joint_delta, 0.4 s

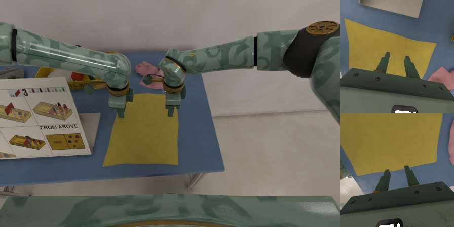R joints 90 8 -113 82 -110 74 -39, 455 -1 95, -1 7 -100, 100 3 0, 40. L joints 99 27 -126 98 108 -77 4, 448 186 96, 1 17 -99, 100 2 1, 40. Torso joints 419. Base. Head 0 57. Camera 111 0 592, 54 0 -84, 0 -100 0

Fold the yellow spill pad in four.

R442467484444485466501500 L431493498466443517510500
